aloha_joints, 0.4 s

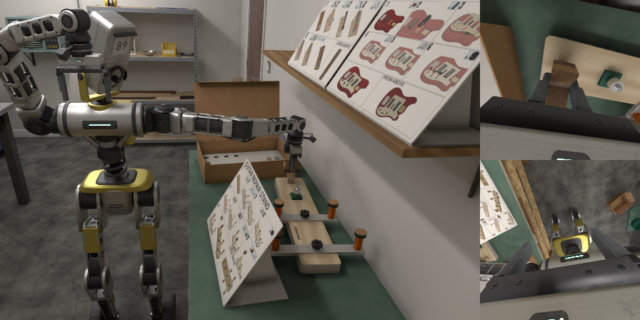R joints 157 6 -104 76 -25 103 -111, 278 22 512, 0 0 -100, 0 -100 0, 110. L joints 86 70 101 51 -93 -83 -36, 0 765 117, 0 1 -100, 100 -8 0, 35. Torso joints 472. Base. Camera 1320 334 783, -90 13 -42, 13 99 4
[1.501, 1.223, 1.760, 0.897, -1.627, -1.454, -0.629, 0.32, 2.734, 0.105, -1.808, 1.321, -0.432, 1.798, -1.933, 1.00, 0.472, 0.000, 0.000, 0.000]

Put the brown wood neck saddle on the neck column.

[1.501, 1.222, 1.760, 0.898, -1.627, -1.453, -0.629, 0.46, 2.734, 0.105, -1.808, 1.321, -0.432, 1.798, -1.933, 1.00, 0.472, 0.000, 0.000, 0.000]
